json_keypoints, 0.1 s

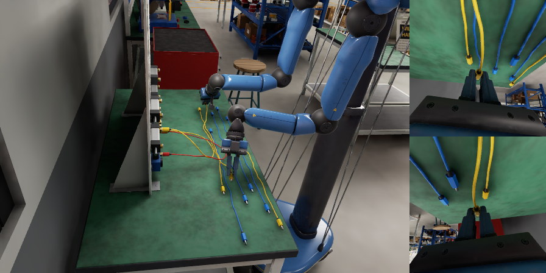R 449 -346 62, 9 -64 -77, 99 13 0, 13. L 444 256 65, 15 62 -77, -97 23 0, 13. Base. Camera 729 1107 783, -17 -83 -54, -99 15 7
{"right": {"points": [438.1, -269.7, 154.1, 432.0, -348.4, 62.1, 465.0, -343.9, 62.1]}, "left": {"points": [425.7, 181.5, 157.6, 427.3, 259.7, 65.1, 459.8, 252.1, 65.2]}, "base": [0.0, 0.0, 0.000]}

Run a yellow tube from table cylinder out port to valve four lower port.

{"right": {"points": [391.8, -264.7, 163.2, 395.8, -343.1, 71.8, 415.8, -339.3, 71.8]}, "left": {"points": [380.4, 172.1, 168.2, 392.3, 248.7, 76.0, 411.7, 242.8, 75.9]}, "base": [-0.2, 0.0, 0.000]}
